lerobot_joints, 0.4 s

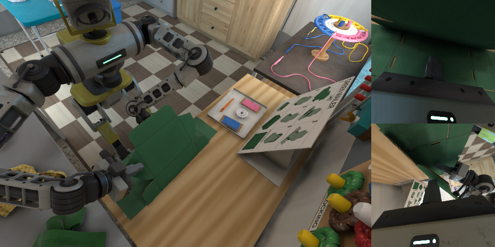R joints 78 64 -77 100 -50 65 -64, 441 -167 124, 0 79 -61, -100 0 -1, 0. L joints 96 -1 -121 115 35 -91 130, 422 -30 18, 82 -1 -58, 0 -100 1, 0. Torso joints 271. Base. Camera 676 -243 687, -36 44 -82, 72 69 6
{"right_j1.pos": 77.7, "right_j2.pos": 63.9, "right_j3.pos": -76.7, "right_j4.pos": 99.9, "right_j5.pos": -49.6, "right_j6.pos": 65.0, "right_j7.pos": -64.4, "right_grip.pos": 0, "left_j1.pos": 96.2, "left_j2.pos": -0.9, "left_j3.pos": -120.8, "left_j4.pos": 115.3, "left_j5.pos": 35.1, "left_j6.pos": -90.8, "left_j7.pos": 130.1, "left_grip.pos": 0, "t1.pos": 270.9, "forward.pos": 0.0, "left.pos": 0.0, "turn_left.pos": 0.0}

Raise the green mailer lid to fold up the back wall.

{"right_j1.pos": 81.5, "right_j2.pos": 61.0, "right_j3.pos": -75.4, "right_j4.pos": 86.4, "right_j5.pos": -50.8, "right_j6.pos": 76.9, "right_j7.pos": -68.5, "right_grip.pos": 0, "left_j1.pos": 98.5, "left_j2.pos": 4.1, "left_j3.pos": -115.7, "left_j4.pos": 117.8, "left_j5.pos": 44.6, "left_j6.pos": -86.4, "left_j7.pos": 123.9, "left_grip.pos": 0, "t1.pos": 270.1, "forward.pos": 0.1, "left.pos": 0.0, "turn_left.pos": 0.0}
